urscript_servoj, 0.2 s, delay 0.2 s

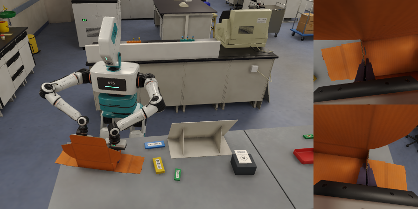R joints 97 27 -124 106 -130 58 -81, 538 -121 20, 52 0 -85, 0 -100 0, 2. L joints 92 24 -110 85 -86 71 -120, 497 113 21, 0 0 -100, 1 -100 0, 3. Torso joints 309. Base. Camera 1526 520 1164, -83 -12 -55, -15 99 1
servoj([1.6944, 0.4668, -2.1705, 1.8557, -2.2667, 1.0063, -1.4162]) # right
rq_move(251) # right
servoj([1.6042, 0.4163, -1.9263, 1.4806, -1.5001, 1.2367, -2.0900]) # left
rq_move(249) # left
set_torso([0.309])
set_base([0.000, 0.000, 0.0000])

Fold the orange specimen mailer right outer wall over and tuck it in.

servoj([1.6919, 0.4683, -2.1717, 1.8617, -2.2837, 1.0099, -1.4052]) # right
rq_move(187) # right
servoj([1.5833, 0.4152, -1.9397, 1.4772, -1.5227, 1.2092, -2.0846]) # left
rq_move(255) # left
set_torso([0.308])
set_base([0.000, 0.000, -0.0005])
